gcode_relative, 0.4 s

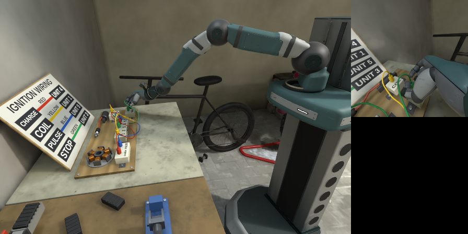R 720 -444 893, 82 8 -57, 11 -99 1, 7, tips 18 31 106, 18 63 108, 6 43 74. Base. Camera 727 556 1327, -24 -85 -47, -96 29 -5

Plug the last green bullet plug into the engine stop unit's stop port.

G91 G1 X-2.9 Y-0.5 Z-0.2 A0.0 B0.0 C0.0 S0.0
M100 (index) -0.8 -0.9 0.1
